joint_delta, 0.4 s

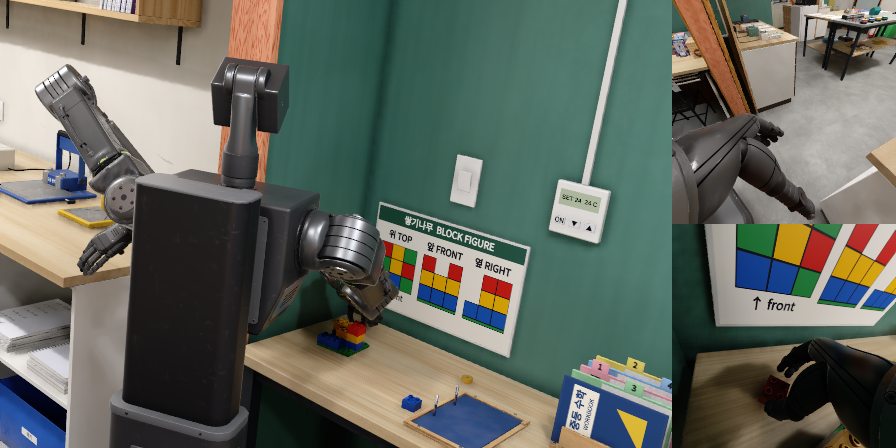R joints 55 4 -59 46 4 -74 117, 694 -114 30, 35 16 -92, 40 -92 0, 38, tips 12 14 105, 20 64 106, 5 65 106, -8 34 55, -18 33 50. L joints -24 130 -4 144 -99 81 51, 289 415 196, 42 40 -82, 85 -48 21, 81, tips 13 10 103, 18 -89 104, 3 -89 105, -11 -90 102, -24 -88 86. Torso joints 704. Base. Camera -1241 -542 790, 93 26 -25, 29 -95 12

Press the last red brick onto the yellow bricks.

R497488498470493521505486t500506500i500490500m500492500r500500500l500500500 B500500500
